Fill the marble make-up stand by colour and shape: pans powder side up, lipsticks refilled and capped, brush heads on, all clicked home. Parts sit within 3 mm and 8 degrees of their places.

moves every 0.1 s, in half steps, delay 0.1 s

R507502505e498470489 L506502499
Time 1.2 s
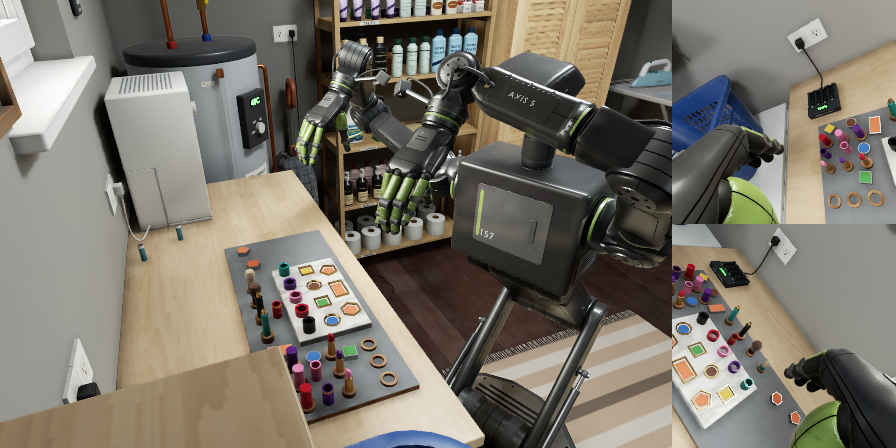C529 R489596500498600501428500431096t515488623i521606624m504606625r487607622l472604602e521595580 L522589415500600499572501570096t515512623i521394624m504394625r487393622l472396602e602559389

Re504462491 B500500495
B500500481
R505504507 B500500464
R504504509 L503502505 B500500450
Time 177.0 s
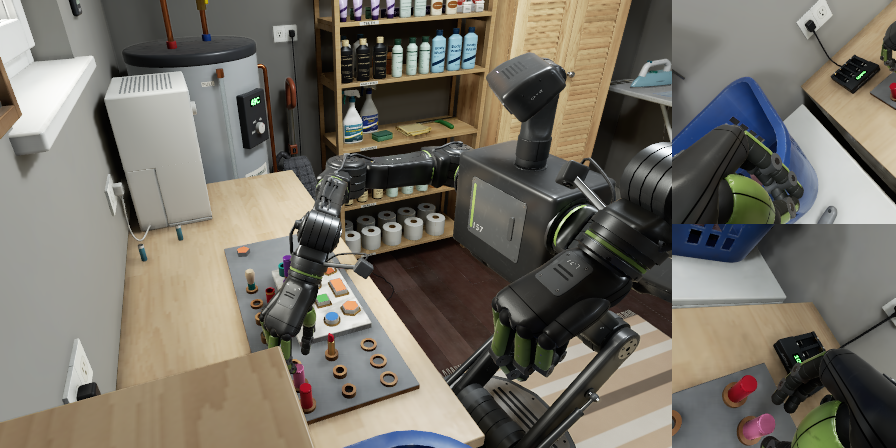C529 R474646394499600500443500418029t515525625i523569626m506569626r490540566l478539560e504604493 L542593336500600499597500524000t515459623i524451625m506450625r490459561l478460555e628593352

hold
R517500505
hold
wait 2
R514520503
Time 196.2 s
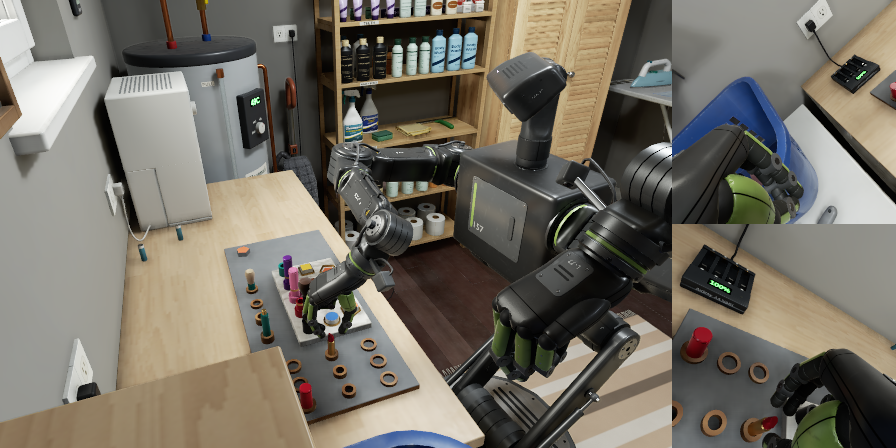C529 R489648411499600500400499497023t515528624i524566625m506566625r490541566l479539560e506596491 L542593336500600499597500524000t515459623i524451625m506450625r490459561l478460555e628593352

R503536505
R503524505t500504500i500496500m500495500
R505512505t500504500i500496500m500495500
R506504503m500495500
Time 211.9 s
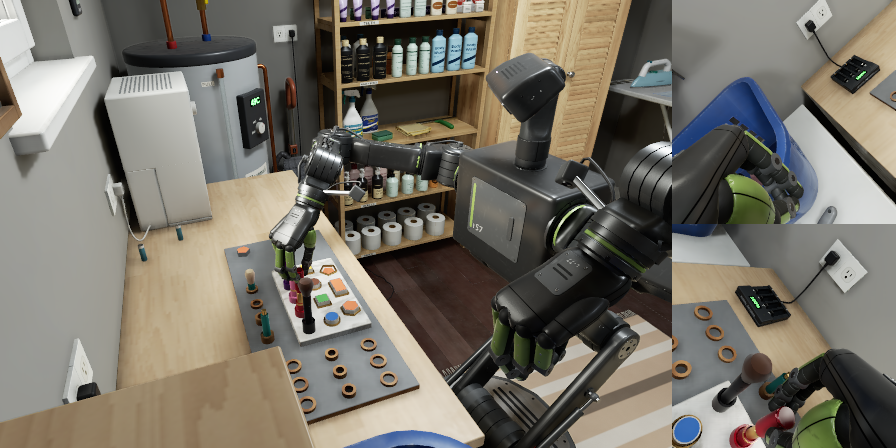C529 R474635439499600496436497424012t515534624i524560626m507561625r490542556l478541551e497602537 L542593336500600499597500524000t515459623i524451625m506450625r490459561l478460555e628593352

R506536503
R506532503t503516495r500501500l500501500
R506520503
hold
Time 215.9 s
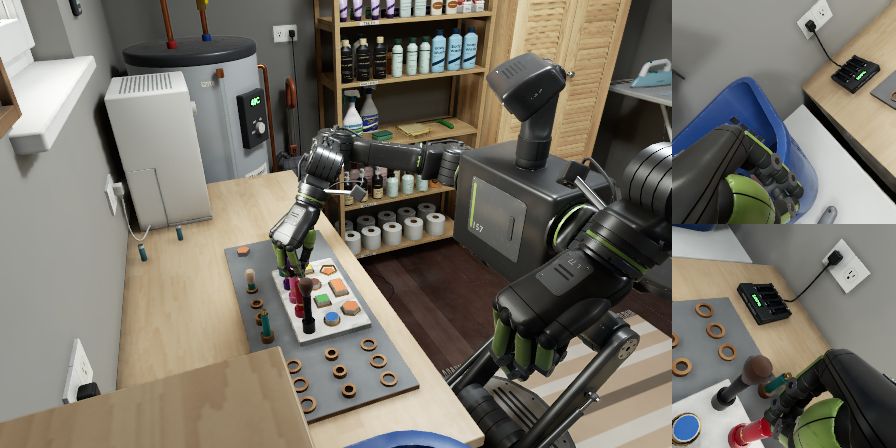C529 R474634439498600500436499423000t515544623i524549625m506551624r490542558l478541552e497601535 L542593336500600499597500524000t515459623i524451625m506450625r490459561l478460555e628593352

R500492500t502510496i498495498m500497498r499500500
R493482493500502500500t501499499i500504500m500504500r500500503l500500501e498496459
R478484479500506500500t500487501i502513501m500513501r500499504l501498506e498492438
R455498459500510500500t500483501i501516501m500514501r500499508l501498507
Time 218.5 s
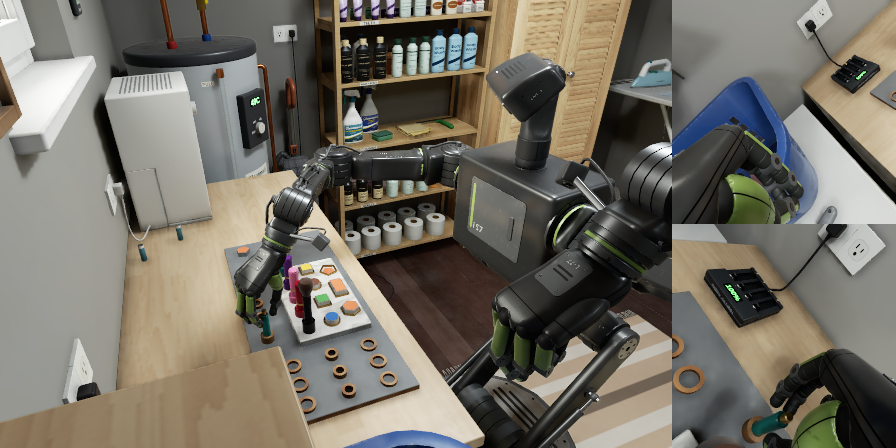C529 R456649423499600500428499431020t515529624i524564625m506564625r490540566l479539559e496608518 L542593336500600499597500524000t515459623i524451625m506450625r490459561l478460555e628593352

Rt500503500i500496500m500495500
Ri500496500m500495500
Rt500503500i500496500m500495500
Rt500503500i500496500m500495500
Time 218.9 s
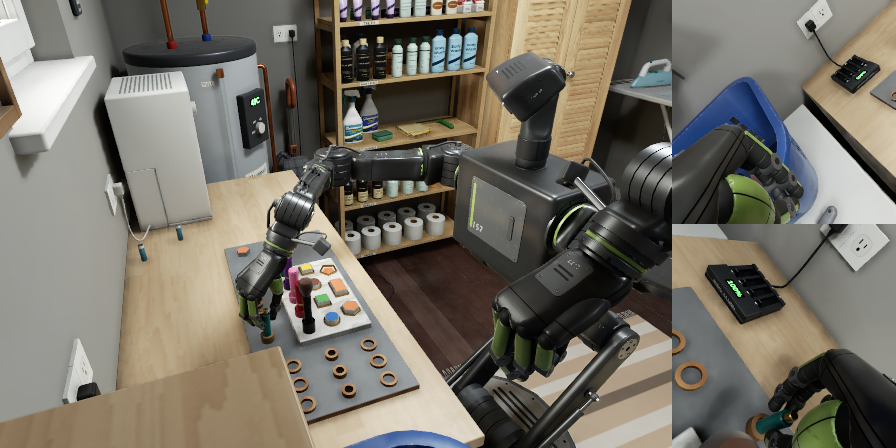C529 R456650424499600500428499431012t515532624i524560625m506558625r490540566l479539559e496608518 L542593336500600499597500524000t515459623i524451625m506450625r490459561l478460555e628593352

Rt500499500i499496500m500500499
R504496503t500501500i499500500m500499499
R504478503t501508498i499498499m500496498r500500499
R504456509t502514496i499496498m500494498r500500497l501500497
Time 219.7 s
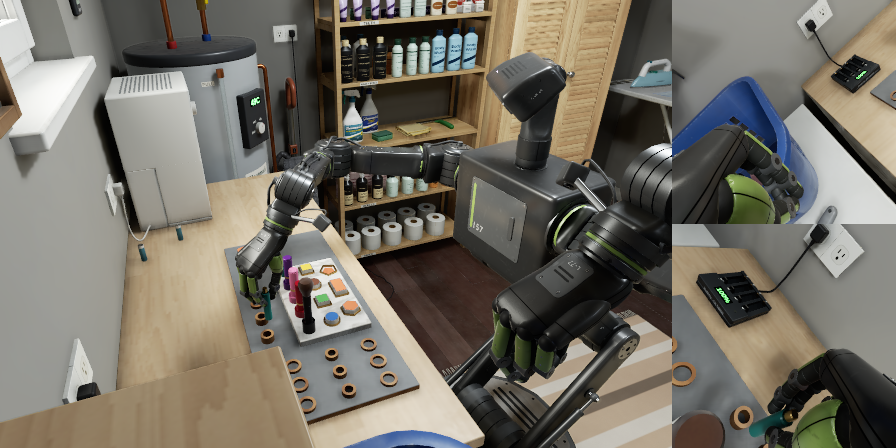C529 R457639431499600500427499432007t515534624i524558625m506556625r490540563l479539557e496603525 L542593335500600499597500524000t515459623i524451625m506450625r490459561l478460555e628593352

R508452597500504500500t501513496i499493498m500493497r500500497e505492548
R510452596500504498500t501515495i498492497m500492496r500500497l500500498
R510452598500504498500t501516495l500500498
R510456598r500501497
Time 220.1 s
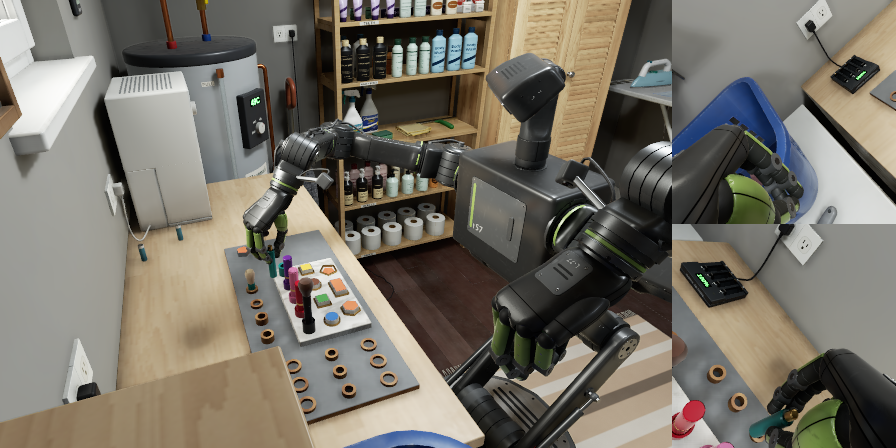C529 R458628451499600499424499434007t515534624i524557625m506556625r490540560l479540554e498599543 L542593336500600499597500524000t515459623i524451625m506450625r490459561l478460555e628593352

R509474600500504498500l500501499
R508500593500506498500
R507546560500506500500e505526525
R503582525500504500500t500513496i499493498m499493497r499501499l500501499
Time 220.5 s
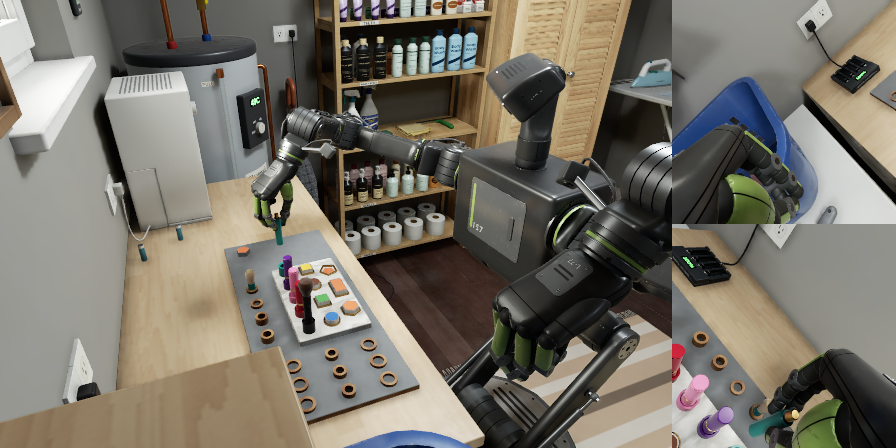C529 R460623472499600499422499437007t515535624i523557625m507556625r491541557l479540552e504600560 L542593336500600499597500524000t515459623i524451625m506450625r490459561l478460555e628593352

R503578507t500510497i499494498m499494498
R504554501502502498500r499501499
R504526501r500502499
R504508501
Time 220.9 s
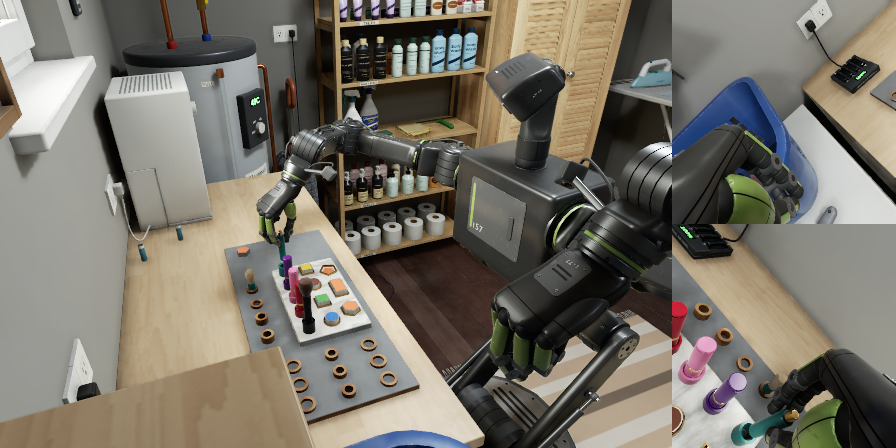C529 R460638475500600500421500439007t515534624i524557625m506556626r490542556l478541551e505606565 L542593336500600499597500524000t515459623i524451625m506450625r490459561l478460555e628593352

hold
hold
R504500503
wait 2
R506500503
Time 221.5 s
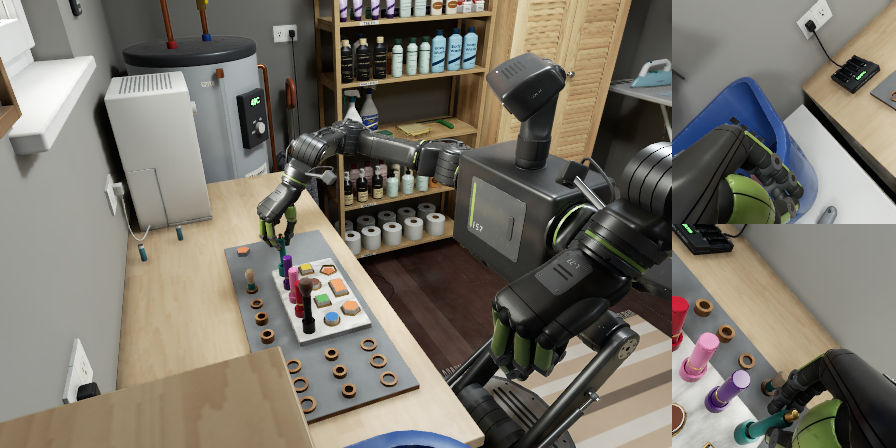C529 R460639475500600500421500439007t515534624i524557625m506555626r490543556l478541551e505606565 L542593336500600499597500524000t515459623i524451625m506450625r490459561l478460555e628593352

hold
hold
hold
R502508500497500504500
R502516500499500506500t499511496i499495498
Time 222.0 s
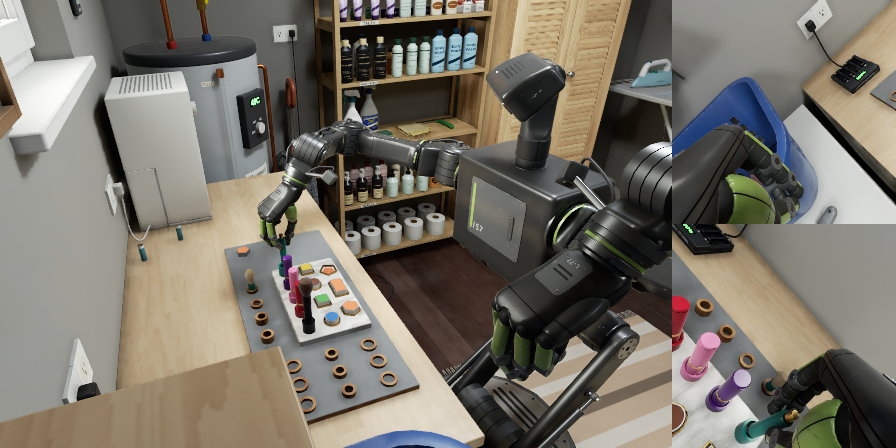C529 R460639475500600500421500439007t515534624i524557625m506555626r490543556l478541551e505606565 L542593336500600499597500524000t515459623i524451625m506450625r490459561l478460555e628593352

R504524503
R504526501
R504530503
R504530503
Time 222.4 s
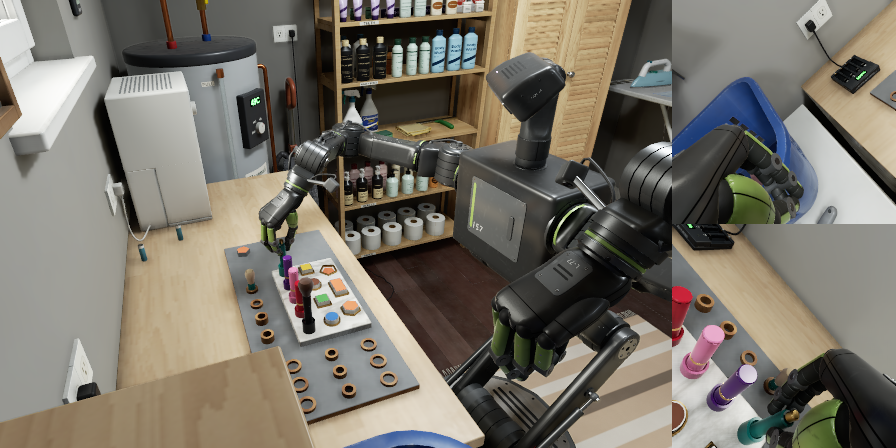C529 R460643475497600500421497439007t514534624i524557625m506556626r490543556l478541551e505608566 L542593336500600499597500524000t515459623i524451625m506450625r490459561l478460555e628593352

R504518503
R504506503
hold
hold
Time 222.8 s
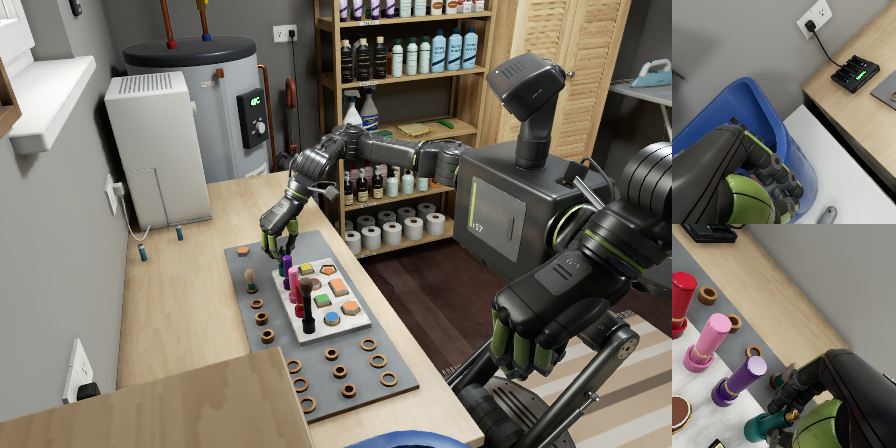C529 R460647475497600499421498439007t514534624i524557625m506556626r490543556l478541551e506610566 L542593336500600499597500524000t515459623i524451625m506450625r490459561l478460555e628593352

Rt500505499i500497500m500497499
R504500501t500499500i500499500m500499500
Rt500498500i500502500m500502500
Rt500496500i500505500m500504500
Rt500494500i500509500m500511500r500499502l500499501
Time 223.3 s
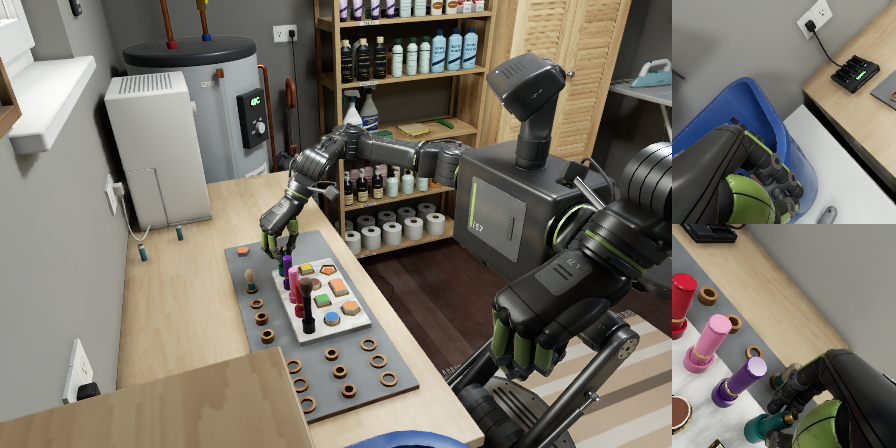C529 R460647475497600500421498439010t514532624i524558625m506557626r490543556l478541551e505610566 L542593336500600499597500524000t515459623i524451625m506450625r490459561l478460555e628593352

R504496503m500511499r500496503l501497503
R504478503t501498500m500507499r500499505l500498505
R504458503m500502500r500499503
R502440500498502500500r500501505e483476462
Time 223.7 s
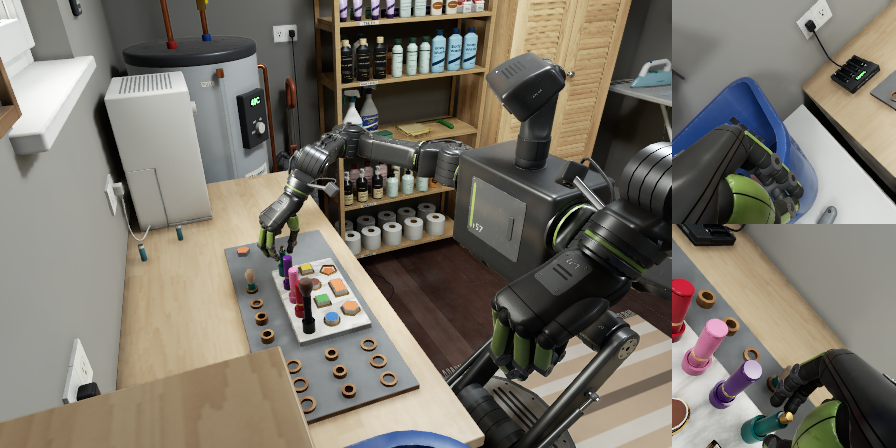C529 R460644475497600500421498439025t515527624i524566625m506567625r490541560l478539555e505609566 L542593336500600499597500524000t515459623i524451625m506450625r490459561l478460555e628593352

R494434497498504500500t500496500i500504500m501503500r500499505l500501503
R467462479500506498500r500499505
R438502464500510498500r500500502l501500502
R427532457500510498500m500501500r500500501l501500501
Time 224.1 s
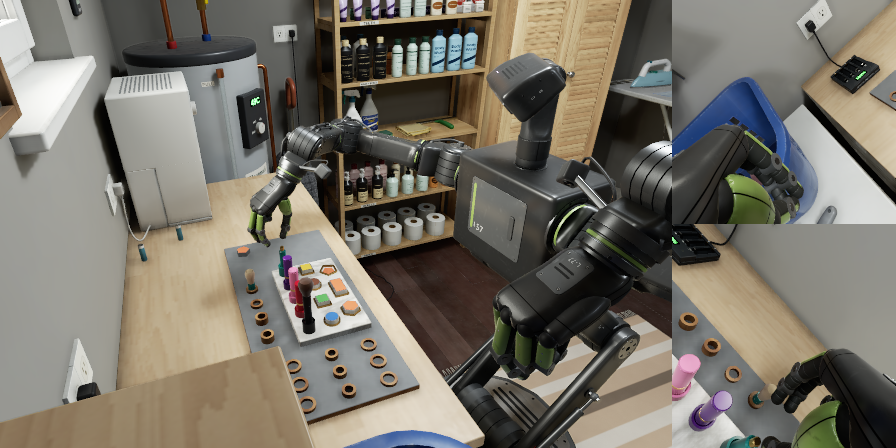C529 R455634472498600499418498442030t515524624i524570625m507570625r490540565l478540558e504604562 L542593336500600499597500524000t515459623i524451625m506450625r490459561l478460555e628593352

R432544460500508498500
R459544478500506500500l500500501
R489540496500504502500
R501524504l500499501
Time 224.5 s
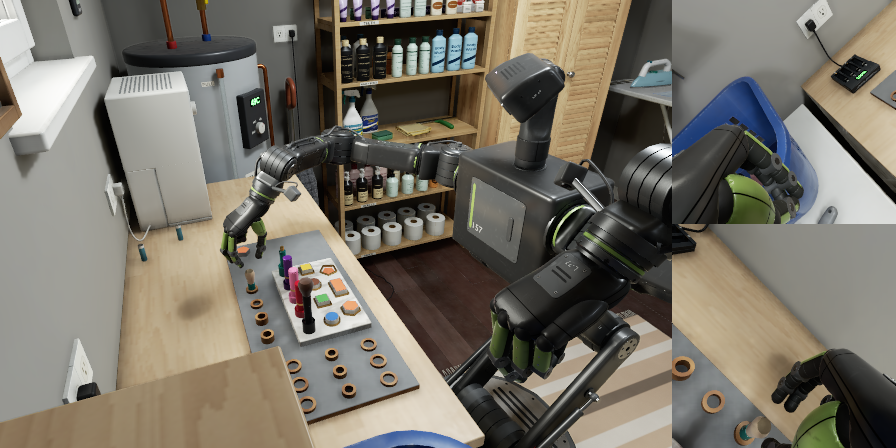C529 R442642464499600500415500447032t515523624i524570625m506570625r490540566l479540559e499606550 L542593335500600499597500524000t515459623i524451625m506450625r490459561l478460555e628593352

hold
hold
hold
hold
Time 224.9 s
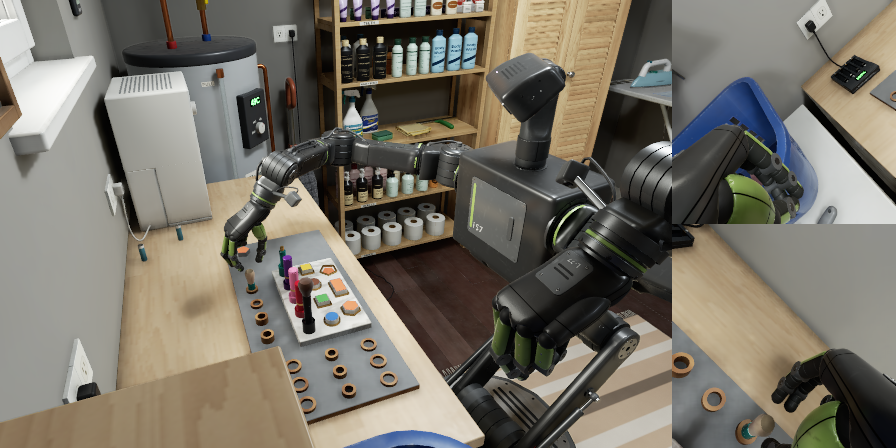C529 R442644465499600500415499447032t515523624i524570625m506570625r490540566l479539560e499608550 L542593336500600499597500524000t515459623i524451625m506450625r490459561l478460555e628593352

hold
R506516501
R506530503t500504500i500495500m500495500e489512463
R504532503e489514463
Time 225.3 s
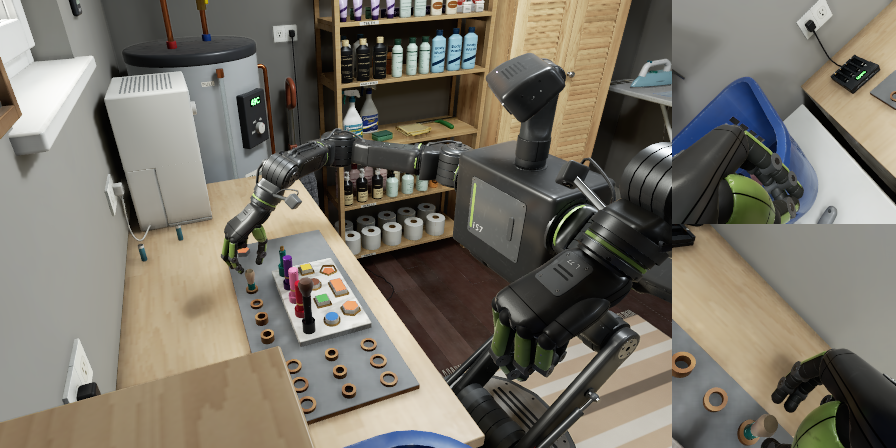C529 R442646464499600500415499447031t515523624i524570625m506570625r490540566l479539560e499608550 L542593336500600499597500524000t515459623i524451625m506450625r490459561l478460555e628593352

R504522503t500504500i500494500
R504514503t500504500i500494500m500495500
Ri500494500m500495500
Rt500503500i500494500m500495500
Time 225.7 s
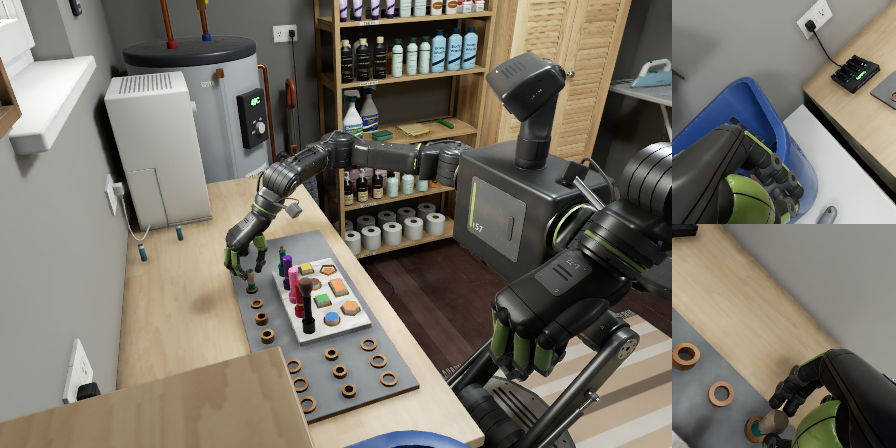C529 R442650464499600500415499447019t515528624i524563626m506564625r490540566l479539560e499610550 L542593336500600499597500524000t515459623i524451625m506450625r490459561l478460555e628593352

R506500503t500501500i500494500m500495500
Rt500503499i499498499m500499499
Rt501511497i499496498m500497498r500500498l500501498
Rt502518495i498495497m499495497r500500497l501500497
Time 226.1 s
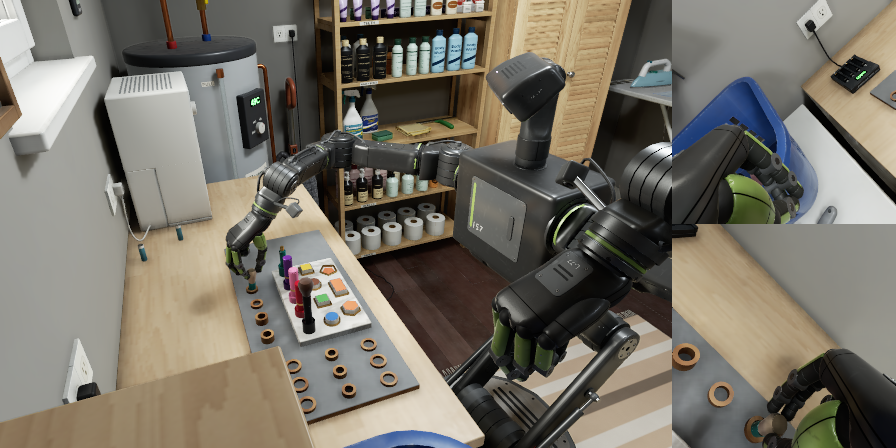C529 R442650464499600499415499447016t515528624i524559626m507561625r490540566l479539560e499610550 L542593336500600499597500524000t515459623i524451625m506450625r490459561l478460555e628593352

Ri498493497m499494497l501501497
R504488503t502516495i498491497m499492497r500500497l501501497
R504466503r500500497
R507440503l500500498
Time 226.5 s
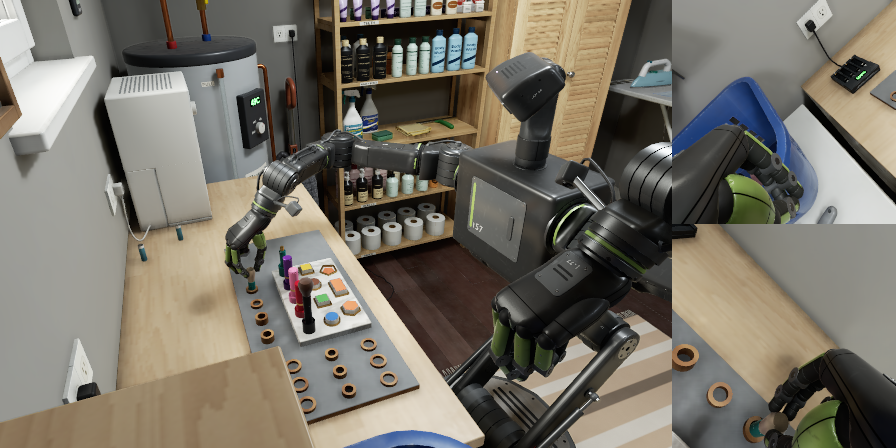C529 R442648464499600500415499447014t515531624i524560625m506561625r490540562l479540556e499609550 L542593336500600499597500524000t515459623i524451625m506450625r490459561l478460555e628593352

R513418507r500500497l500500498
R528412514
R550420528r500501497l500501498e502470490
R568436540e507476507
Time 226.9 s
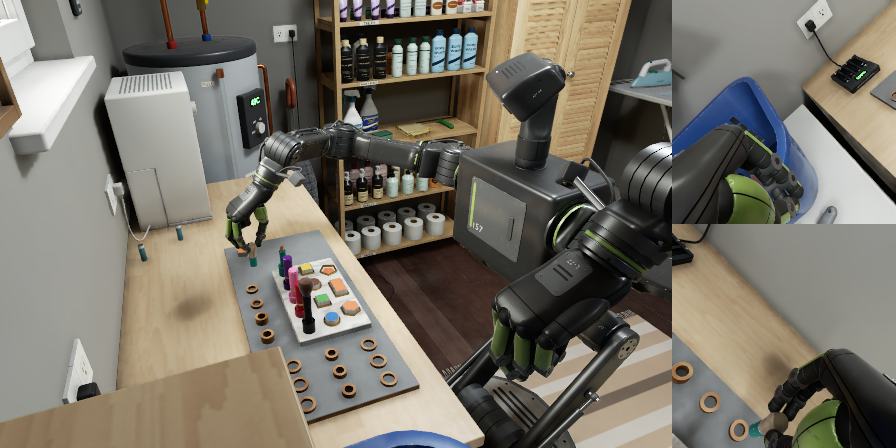C529 R446631466499600500415499447013t515531624i524559625m506560625r490540559l479540554e499603551 L542593336500600499597500524000t515459623i524451625m506450625r490459561l478460555e628593352

R577450545e509484516
R566474539r499501498l500501498
R538504524
R515518509
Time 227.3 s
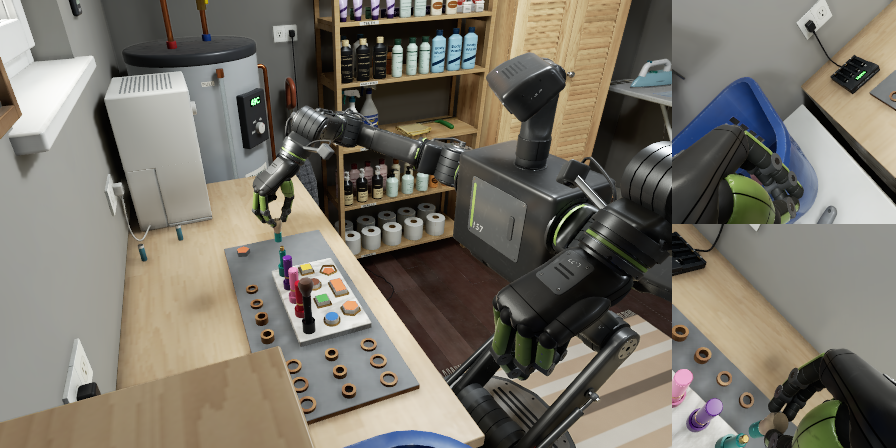C529 R460623475498600500415498448013t515531624i524559625m506560625r490541557l478541552e504598560 L542593336500600499597500524000t515459623i524451625m506450625r490459561l478460555e628593352

R506514503t501515495r500502499
hold
hold
hold
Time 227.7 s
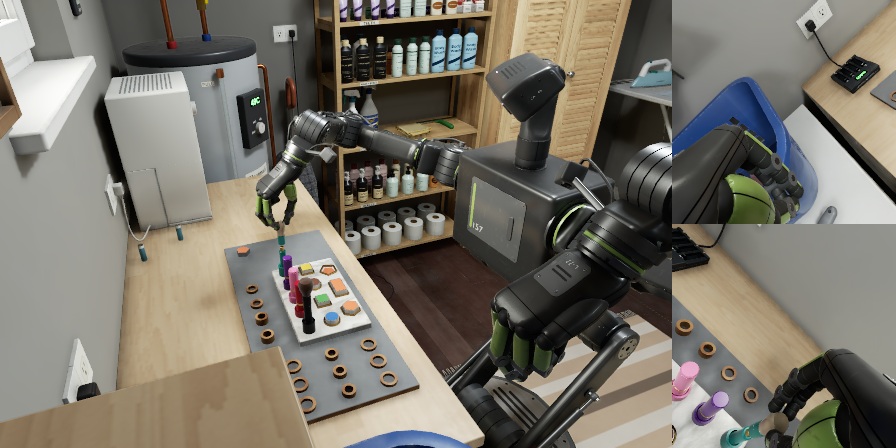C529 R460625475499600500415499448013t514531624i524559625m506560625r490543556l478542551e505600562 L542593336500600499597500524000t515459623i524451625m506450625r490459561l478460555e628593352

hold
R502510500
R500518498502500498500
R502524500
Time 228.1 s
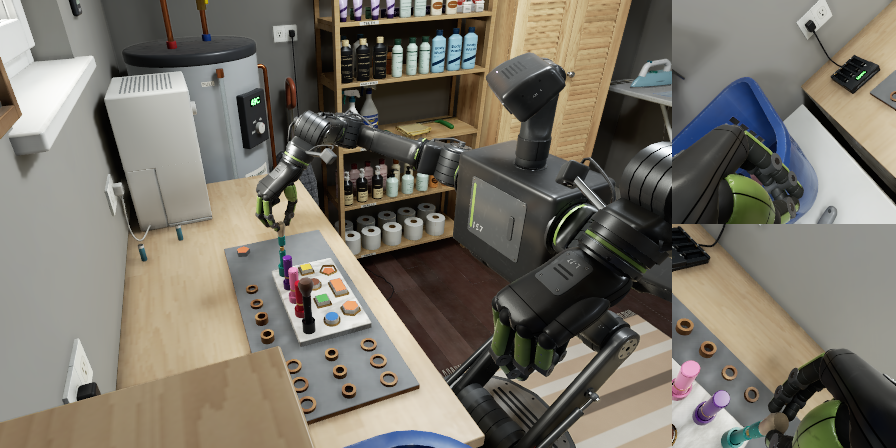C529 R460626475499600500415499448013t514531624i524559625m506560625r490543556l478542551e505600562 L542593336500600499597500524000t515459623i524451625m506450625r490459561l478460555e628593352

R502524500
R504516503
R503514505
hold
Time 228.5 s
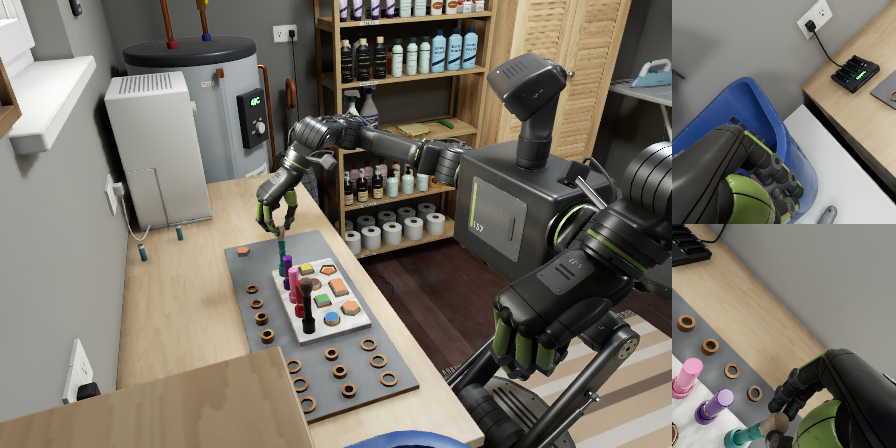C529 R460628474499600501415499448013t513531623i524559625m506560625r490543556l478542551e504601562 L542593336500600499597500524000t515459623i524451625m506450625r490459561l478460555e628593352

hold
R501516504499500496500t504523492i498488496m500489495
R501518506t505526490i498487495m500488494
R501524506
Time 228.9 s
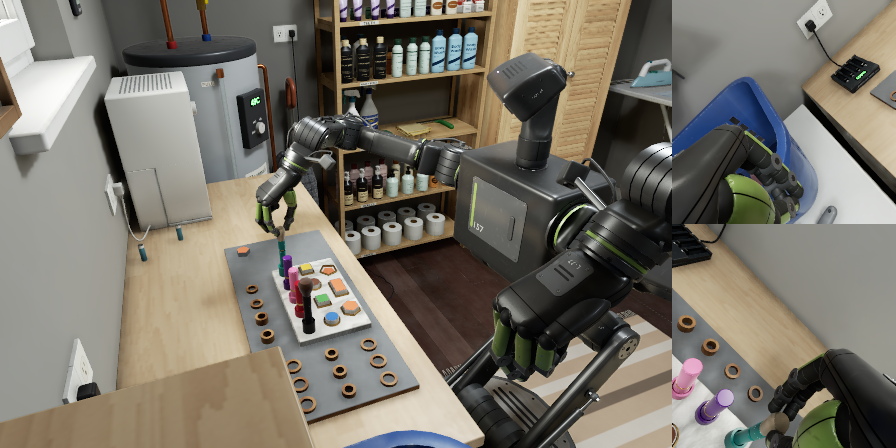C529 R460629474500600500415500448013t513531623i524558625m506560625r490543556l478542551e504601562 L542593336500600499597500524000t515459623i524451625m506450625r490459561l478460555e628593352

R501530506i497487495
R501536506t504526490
R501542506
R501542506
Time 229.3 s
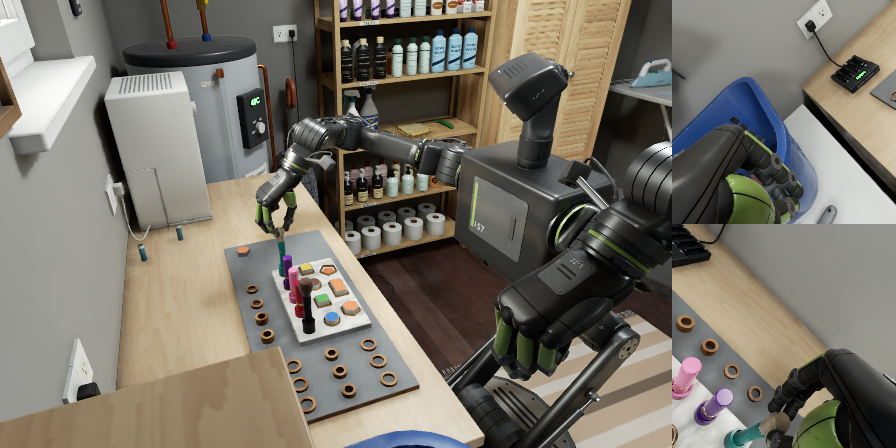C529 R460629475499600499415499448012t513532623i524558625m506560624r490543556l478542551e504602562 L543593336500600499597500524000t515459623i524451625m506450625r490459561l478460555e628593352

R501534506501500496500
hold
hold
R504516503
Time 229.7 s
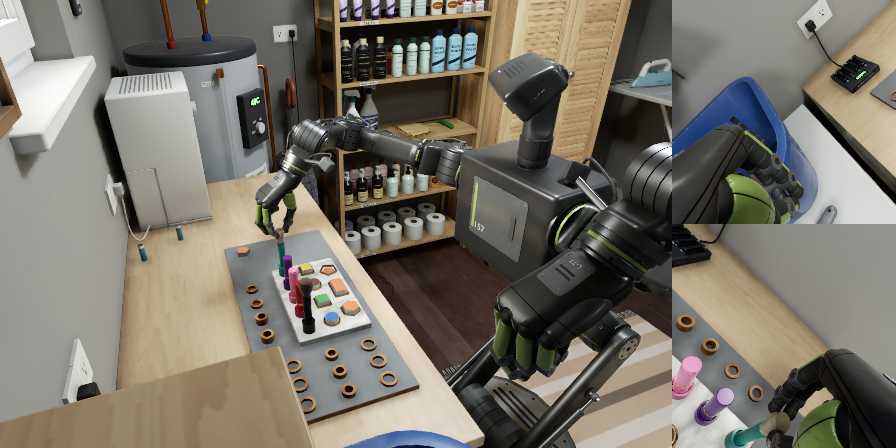C529 R460630475499600498415499447012t513532623i524558625m506560624r490543556l478542551e504603563 L542593336500600499597500524000t515459623i524451625m506450625r490459561l478460555e628593352

R506502501t504520494i498490497m500491497
R506502501t501507498i499497499m500497499
R506502503t500499500i500501500m500501500
Rt500497500i500503500m500503500
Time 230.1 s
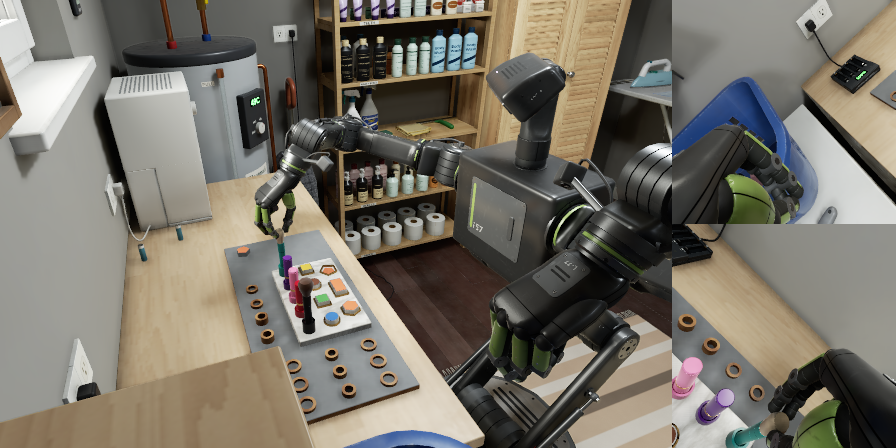C529 R460630474501600500415501448014t513531623i524559625m506561625r490543556l478542551e504602562 L541593335500600499597500524000t515459623i524451625m506450625r490459561l478460555e628593352

Rt500495500i500505500m500505500
Rt501492500i500511500m500508500r500498504l500498504
Rt502493501m500508501l500499503
Rt502497501i500506500m500504501r500498507l501498506
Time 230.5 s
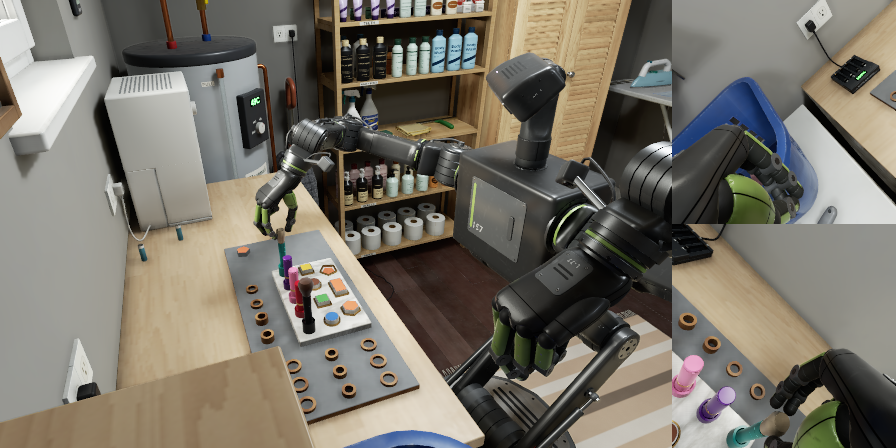C529 R460630475501600500415501448027t513525623i524567625m506568625r490542557l478541552e504602562 L542593336500600499597500524000t515459623i524451625m506450625r490459561l478460555e628593352

Rt501500501i500501500r500500504l500499503
Rr500500503l500500503
Rr500500502l500500502
Rr500500502
Rr500500502l501500502
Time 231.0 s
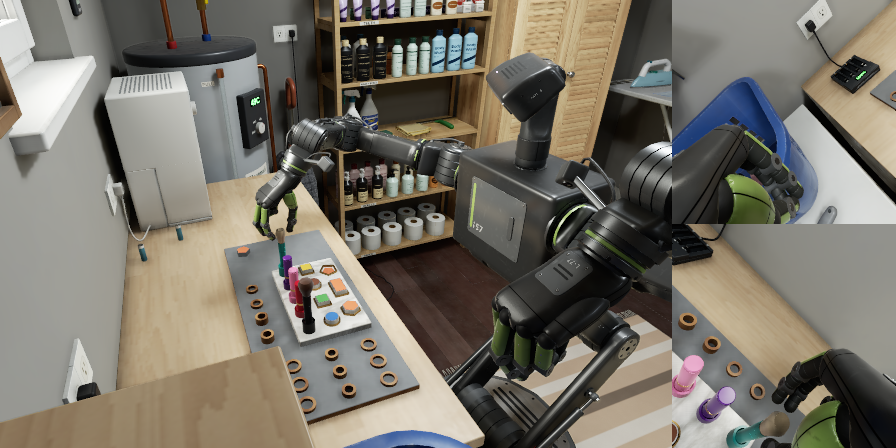C529 R460630475501600500415501448032t515523625i524570625m506570626r490541564l478540558e504602562 L542593336500600499597500524000t515459623i524451625m506450625r490459561l478460555e628593352

Rr500500502
R504498503
R504480503500498500500r500499501l500499501
R499466506500496500500t500496500i500504500m500504500
R479486526498488500500
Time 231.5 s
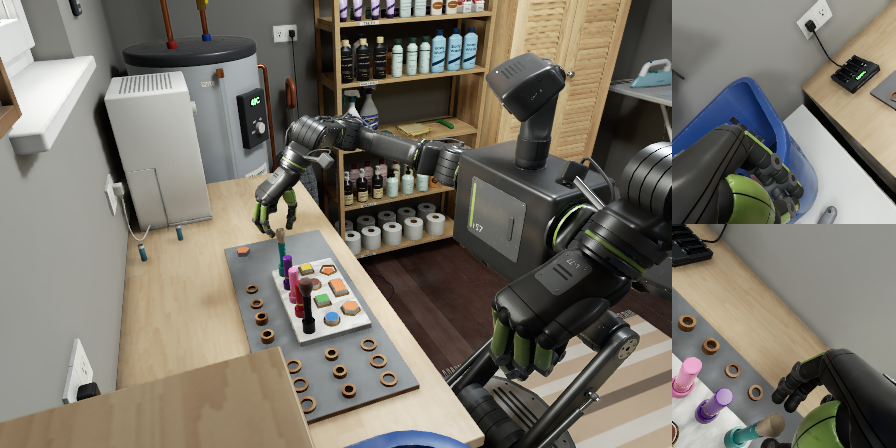C529 R460627475501600500415501447032t515523625i524570625m506570626r490541566l479539560e504602562 L542593336500600499597500524000t515459623i524451625m506450625r490459561l478460555e628593352

R456520550498482500500
R443540564500480500500e497528504
R440544566500478502500e494526497
R441546564498478502500e492528490
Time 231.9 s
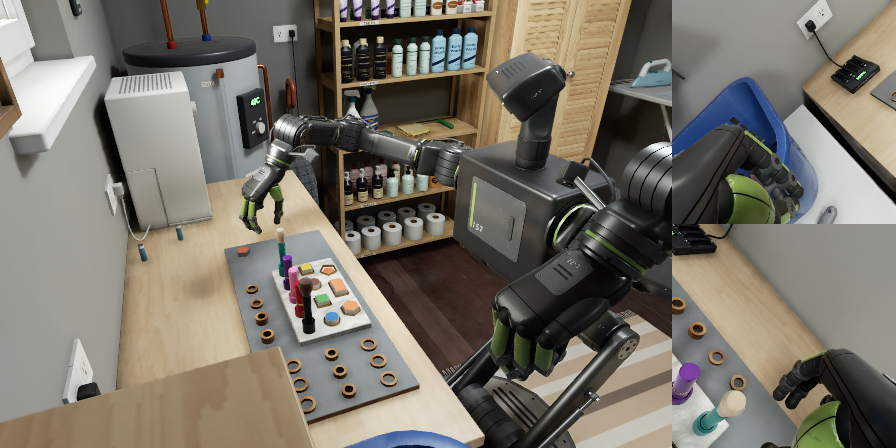C529 R449631485501600500423501436039t514520625i524574625m506574626r490540566l478539560e506604567 L542593336500600499597500524000t515459623i524451625m506450625r490459561l478460555e628593352

R443546562498480502500
R445546561500478502500
R448550557500478502500
R456560549500478502500
